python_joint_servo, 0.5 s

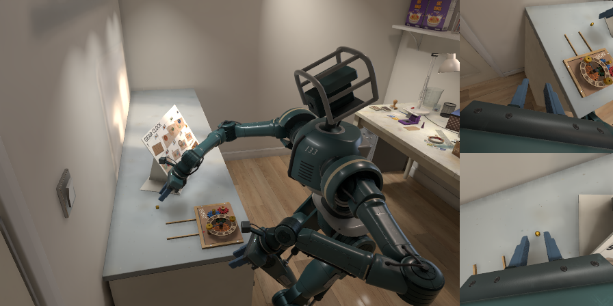R joints 76 31 -80 85 -135 73 62, 638 -154 67, 59 -6 -80, -8 -100 2, 31. L joints 17 84 -20 133 -109 51 18, 428 270 115, 58 -34 -74, -51 -86 0, 32. Torso joints 320. Base. Camera 595 893 836, -19 -85 -49, -98 21 2
right.servo_j([1.326, 0.535, -1.403, 1.488, -2.352, 1.283, 1.090])
right.gripper.move(0.031)
left.servo_j([0.297, 1.467, -0.356, 2.316, -1.896, 0.885, 0.319])
left.gripper.move(0.032)
torso.move(0.320)
base.move(0.000, 0.000, 0.000)

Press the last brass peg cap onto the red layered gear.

right.servo_j([1.323, 0.516, -1.403, 1.444, -2.357, 1.278, 1.098])
left.servo_j([0.296, 1.466, -0.356, 2.315, -1.896, 0.884, 0.318])
